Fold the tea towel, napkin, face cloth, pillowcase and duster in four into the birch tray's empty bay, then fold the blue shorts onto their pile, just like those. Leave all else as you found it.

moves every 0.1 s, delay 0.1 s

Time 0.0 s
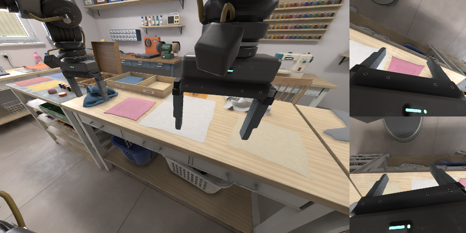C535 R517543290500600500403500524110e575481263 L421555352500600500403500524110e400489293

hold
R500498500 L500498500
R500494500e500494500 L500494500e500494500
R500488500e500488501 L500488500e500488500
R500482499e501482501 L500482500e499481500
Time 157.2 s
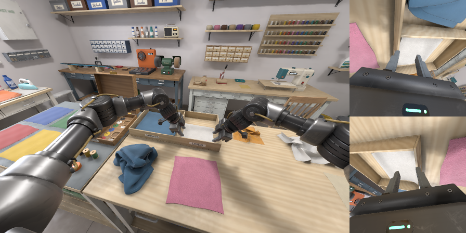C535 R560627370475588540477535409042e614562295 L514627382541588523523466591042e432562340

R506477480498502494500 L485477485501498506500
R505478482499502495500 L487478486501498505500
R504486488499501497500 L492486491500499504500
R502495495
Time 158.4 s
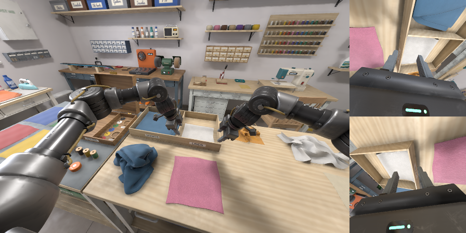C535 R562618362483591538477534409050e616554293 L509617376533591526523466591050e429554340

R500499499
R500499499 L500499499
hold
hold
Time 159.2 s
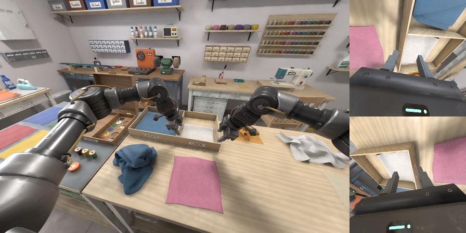C535 R562617362483591538477534409050e616554293 L509617376533591526523466591050e428554339

B500500475
B500500469
R501500499 L501500500 B500500463
B500500458
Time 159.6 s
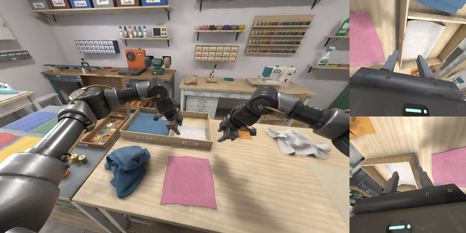C535 R562617362483591538477534409050e616554294 L509617376533591526523466591050e427554339

R501500499500501500500 L501500499 B500500452
B500500447
B500500442
L501500500 B500500438
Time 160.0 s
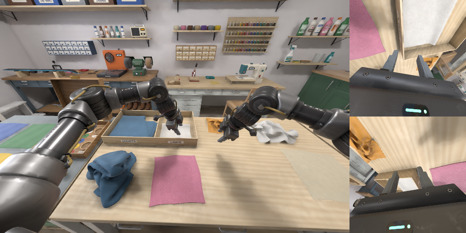C535 R562617362483591539476534409050e617554293 L509617376533591526523466591050e429554340

R501499499 B500500434
B500500430
L501499499 B500500425
B500500421
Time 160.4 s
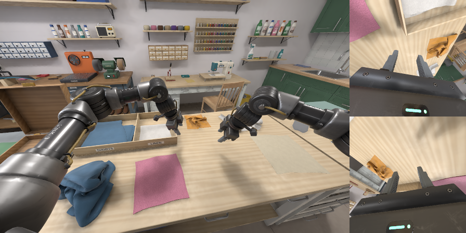C535 R563617362483591538476534409050e615554296 L509618376533591525523466591050e426554338

B500500419
B500500417
B500500415
B500500413
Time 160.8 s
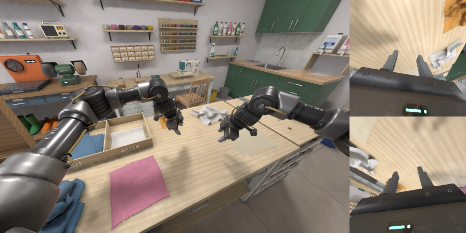C535 R562617362483591539476534409050e614554296 L510617376533591525523466591050e425554337

L500499500500501500500 B500500412
B500500411
R501500499 B500500411
L500500499 B500500411
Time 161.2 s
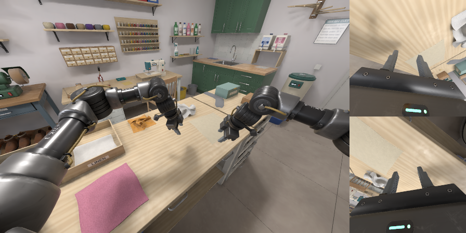C535 R562617362483591539476534409050e614554296 L510617376533591525524466591050e425554337

B500500411
B500500413
B500500416
B500500417
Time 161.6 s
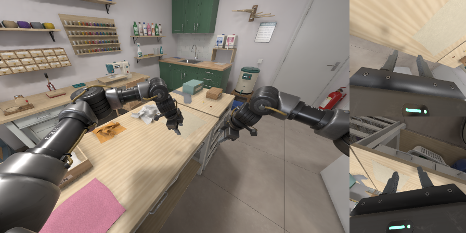C535 R563617362483591539476534409050e614554296 L510617376533591525524466591050e425554338

R499499500 B500500418
B500500422
B500500425
B500500430
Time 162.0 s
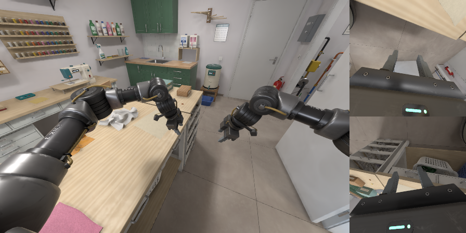C535 R563617362483591539476534409050e615554296 L510617376533591525524466591050e426554338

B500500434
B500500437
R499500500 B500500442
R499500500 B500500447
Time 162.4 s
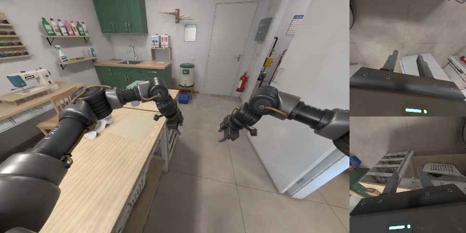C535 R563617362483591539476534409050e615554295 L510617376533591525524466591050e427554338

L499500500 B500500453
B500500458
L498500500 B500500463
R499500500 B500500470
